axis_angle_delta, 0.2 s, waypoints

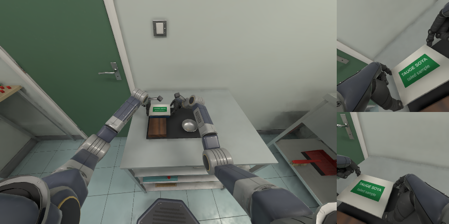R 689 26 53, -5 56 -83, 100 9 0, 51, tips 13 2 124, 14 92 125, 6 43 74, -10 40 66, -21 39 60. L 673 186 54, 0 3 -100, -100 -10 0, 53, tips 13 0 124, 14 -93 125, 7 -43 74, -10 -40 66, -21 -39 59. Base. Camera 116 7 615, 69 5 -72, 7 -100 0

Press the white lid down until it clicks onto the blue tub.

right position: -0.1 0.3 0.6; rotation: 0.67 0.00 0.74 0.3; thumb: 0.2 0.0 0.1; index: 0.1 0.0 0.0; middle: 0.0 0.0 0.0; little: 0.0 0.0 0.0
left position: 0.0 -0.4 0.6; rotation: -0.61 -0.23 -0.76 0.3; thumb: 0.2 0.0 0.0; index: 0.1 0.0 0.0; middle: 0.0 0.0 0.0; little: 0.0 0.0 0.0
base: 0.0 0.0 0.0
